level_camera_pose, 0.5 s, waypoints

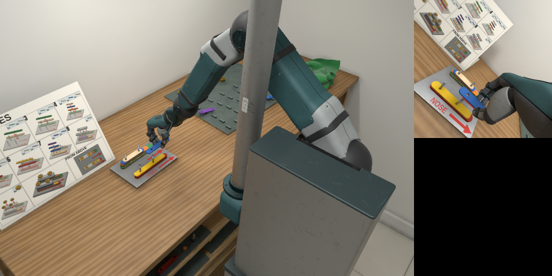R -140 827 964, 1 100 5, -78 -2 62, 15, tips 16 32 124, 24 61 125, 7 61 125. Base. Camera 924, 2 64 77, 100 -3 0
R465707491501600505422498562015t500500500i500500500m500500500 B500500500

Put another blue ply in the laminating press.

R465707491501600505422498563000t502520493i499491497m499490496 B453500498
